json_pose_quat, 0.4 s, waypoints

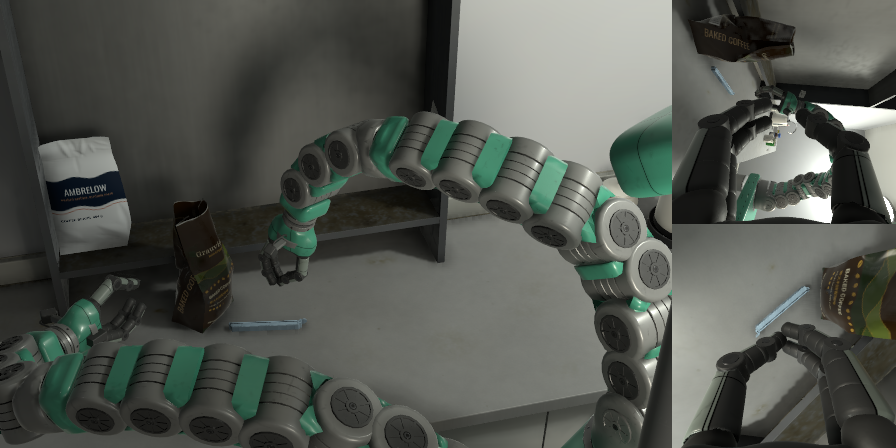R 744 -79 137, 28 11 -95, 93 20 30, 0, tips 0 -6 145, 12 5 146, -12 5 147. L 767 227 263, 19 -98 -12, 2 -12 99, 25, tips 0 22 146, 12 -21 147, -12 -21 147. Camera -366 918 1312, 57 -59 -58, -73 -69 -1
{"right": {"position": [0.744, -0.079, 0.137], "rotation": [0.076, 0.619, 0.770, 0.132], "gripper": 0.000, "thumb": [0.000, -0.006, 0.145], "index": [0.012, 0.005, 0.146], "middle": [-0.012, 0.005, 0.147]}, "left": {"position": [0.767, 0.227, 0.263], "rotation": [0.661, 0.744, 0.069, 0.065], "gripper": 0.025, "thumb": [0.000, 0.022, 0.146], "index": [0.012, -0.021, 0.147], "middle": [-0.012, -0.021, 0.147]}}

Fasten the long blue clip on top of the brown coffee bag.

{"right": {"position": [0.745, -0.084, 0.102], "rotation": [0.048, 0.779, 0.618, 0.097], "gripper": 0.026, "thumb": [0.000, -0.022, 0.145], "index": [0.012, 0.020, 0.146], "middle": [-0.012, 0.020, 0.147]}, "left": {"gripper": 0.026}}
